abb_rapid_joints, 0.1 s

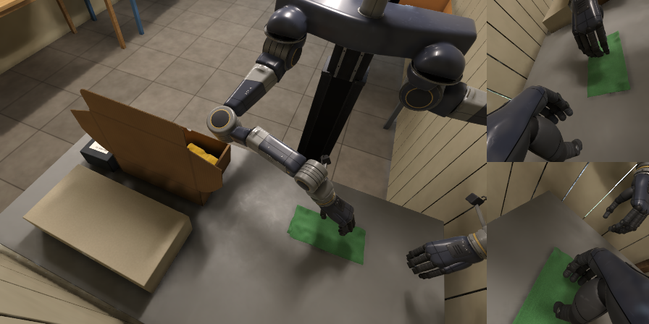R joints 12 65 -87 84 80 -54 -24, 406 123 849, 0 3 -100, -2 100 3, 41, tips 15 19 124, 21 75 125, 4 75 126, -13 76 122, -27 78 109. L joints 81 88 -100 84 123 -61 -66, 451 364 902, 0 -1 -100, -52 85 0, 40, tips 15 -19 124, 21 -74 126, 4 -74 126, -12 -75 122, -27 -77 109. Torso joints 548. Base. Camera 858 -24 1642, -55 -21 -81, -40 92 4
T_ROB_R: MoveAbsJ [12.2,65.3,-86.6,84.3,80.0,-54.5,-24.4], vmax, fine, tool0;
T_ROB_R: g_MoveTo 41.4;
T_ROB_R: Set_thumb [15.1,18.7,124.1];
T_ROB_R: Set_index [20.8,75.1,125.5];
T_ROB_R: Set_middle [3.9,75.1,125.6];
T_ROB_R: Set_ring [-12.6,75.9,121.7];
T_ROB_R: Set_little [-27.4,77.8,109.5];
T_ROB_L: MoveAbsJ [80.7,88.0,-99.7,84.5,123.1,-61.2,-66.1], vmax, fine, tool0;
T_ROB_L: g_MoveTo 39.8;
T_ROB_L: Set_thumb [15.1,-19.3,124.3];
T_ROB_L: Set_index [21.0,-74.4,125.6];
T_ROB_L: Set_middle [4.1,-74.0,125.6];
T_ROB_L: Set_ring [-12.5,-74.9,121.9];
T_ROB_L: Set_little [-27.5,-77.1,108.8];
Set_torso [547.9];
Set_base [0.0,0.0,0.0];

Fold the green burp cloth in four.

T_ROB_R: MoveAbsJ [12.2,64.9,-86.8,84.1,79.7,-54.2,-24.6], vmax, fine, tool0;
T_ROB_R: g_MoveTo 41.3;
T_ROB_R: Set_thumb [15.2,18.5,124.1];
T_ROB_R: Set_index [20.8,75.2,125.5];
T_ROB_R: Set_middle [3.9,75.2,125.6];
T_ROB_R: Set_ring [-12.6,76.0,121.7];
T_ROB_R: Set_little [-27.3,78.0,109.5];
T_ROB_L: MoveAbsJ [80.7,88.0,-99.7,84.5,123.1,-61.1,-66.0], vmax, fine, tool0;
T_ROB_L: Set_thumb [15.2,-19.1,124.3];
T_ROB_L: Set_middle [4.1,-74.0,125.5];
T_ROB_L: Set_ring [-12.4,-75.0,121.9];
T_ROB_L: Set_little [-27.5,-77.3,108.8];
Set_base [-0.1,-0.1,0.0];
